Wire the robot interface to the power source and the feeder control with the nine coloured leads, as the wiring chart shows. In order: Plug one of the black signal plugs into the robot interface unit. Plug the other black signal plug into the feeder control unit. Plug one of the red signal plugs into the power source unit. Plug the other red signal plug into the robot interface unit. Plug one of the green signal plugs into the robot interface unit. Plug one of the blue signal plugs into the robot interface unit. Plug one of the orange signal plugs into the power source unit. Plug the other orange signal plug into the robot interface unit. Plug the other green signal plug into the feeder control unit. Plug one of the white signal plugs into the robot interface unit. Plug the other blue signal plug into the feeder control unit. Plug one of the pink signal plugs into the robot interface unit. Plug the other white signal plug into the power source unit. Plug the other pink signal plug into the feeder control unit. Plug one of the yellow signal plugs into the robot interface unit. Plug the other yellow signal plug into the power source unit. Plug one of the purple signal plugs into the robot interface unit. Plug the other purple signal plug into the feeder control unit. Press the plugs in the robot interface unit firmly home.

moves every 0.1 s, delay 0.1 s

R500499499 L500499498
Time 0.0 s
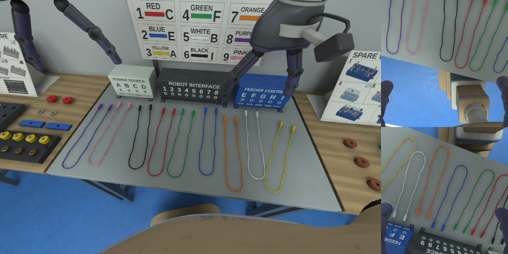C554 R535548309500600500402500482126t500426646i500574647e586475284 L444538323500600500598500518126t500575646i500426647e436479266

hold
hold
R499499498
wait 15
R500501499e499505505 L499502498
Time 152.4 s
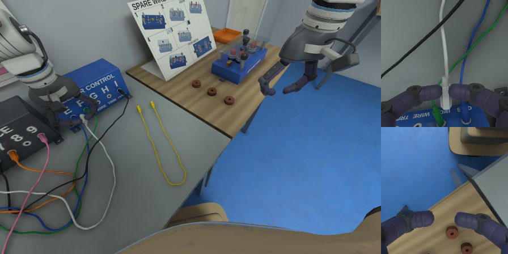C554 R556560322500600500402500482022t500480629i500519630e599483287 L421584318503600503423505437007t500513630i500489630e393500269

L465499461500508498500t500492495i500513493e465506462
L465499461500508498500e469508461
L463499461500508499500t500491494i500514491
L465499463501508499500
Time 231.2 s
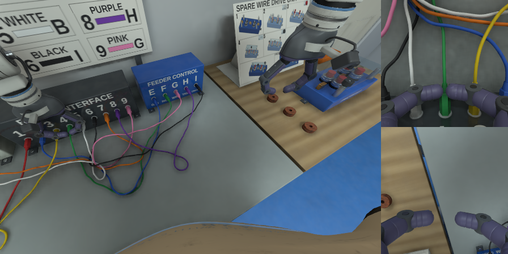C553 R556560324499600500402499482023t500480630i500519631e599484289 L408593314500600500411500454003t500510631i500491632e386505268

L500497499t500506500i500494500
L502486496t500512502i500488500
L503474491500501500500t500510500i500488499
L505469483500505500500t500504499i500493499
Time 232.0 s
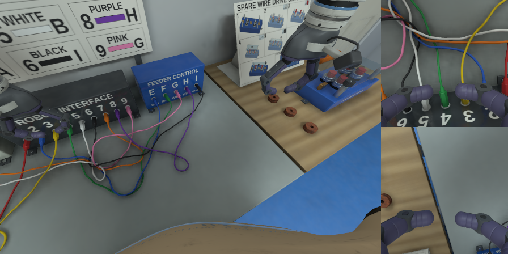C554 R557560323499600500402499482023t500480630i500519631e600484288 L411578303500600501405500468023t500520630i500480631e384497258

L502480476499513500500
L501488485499508500500
hold
hold
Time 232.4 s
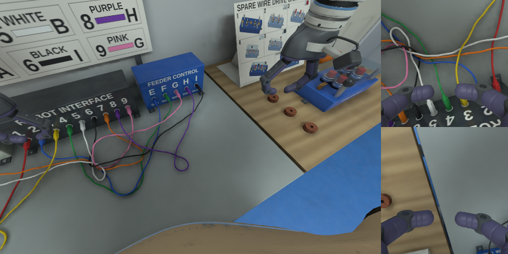C554 R557559323499600500402499482023t500480630i500519631e600484288 L411572296500600501402500482023t500520630i500481631e382493250

L501499499
hold
hold
hold
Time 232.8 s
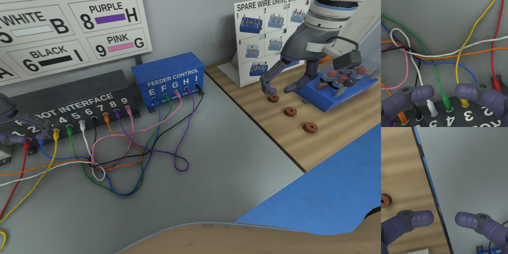C554 R557560323500600500402499482023t500480630i500519631e600484288 L411572296500600500402500482023t500520630i500481631e382493250

hold
hold
hold
hold
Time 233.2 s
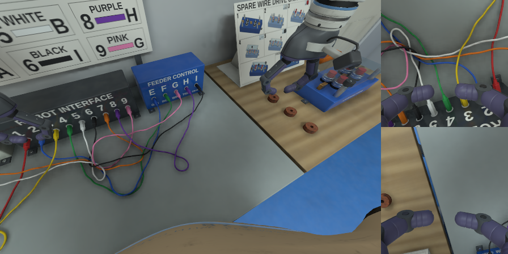C554 R557560323499600500402499482023t500480630i500519631e600484288 L411572296500600500402500482023t500520630i500481631e382493250

done
